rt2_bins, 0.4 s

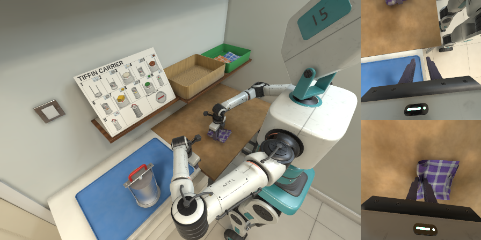R 420 -33 14, 1 -6 -100, 9 -99 6, 18. L 352 279 115, 0 -31 -95, -100 0 0, 38. Base. Camera 30 641 900, 54 -49 -69, -70 -71 -5

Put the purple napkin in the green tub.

0 129 123 128 128 128 128 234 128 128 128 128 128 128 179 128 128 128
